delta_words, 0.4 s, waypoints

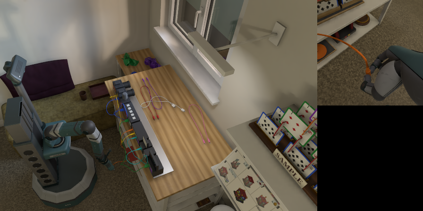R -329 1978 1034, -2 88 47, 56 40 -72, 0, tips 20 35 108, 19 56 108, 7 45 63. Base. Camera 2351, 3 75 66, 100 -4 0

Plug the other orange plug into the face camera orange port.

R up 36 close 1t502523485i504481485m500500501 B500500500
